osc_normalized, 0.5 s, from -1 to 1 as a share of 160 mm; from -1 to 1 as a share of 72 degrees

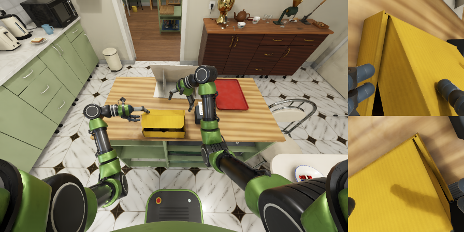R 583 -34 202, -2 17 -99, -47 -87 -14, 115, tips 0 -67 145, 12 65 147, -12 65 146. L 540 184 147, 31 -60 -74, 6 -76 65, 69, tips 0 44 146, 12 -43 147, -12 -42 146. Base. Head 0 54. Camera 107 1 745, 58 0 -81, 0 -100 0

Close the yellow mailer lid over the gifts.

[0.223, 0.276, -0.299, -0.274, 0.285, -0.147, -0.83, 0.000, 0.000, 0.000, 0.000, 0.000, 0.000, 0.000, 0.000, 0.000, -0.001, 0.002, 0.000, 0.000, 0.000, 0.000, -0.08, 0.000, 0.000, 0.000, 0.000, 0.000, 0.000, 0.000, 0.000, 0.000, 0.000, 0.000, 0.000, 0.000, 0.000]
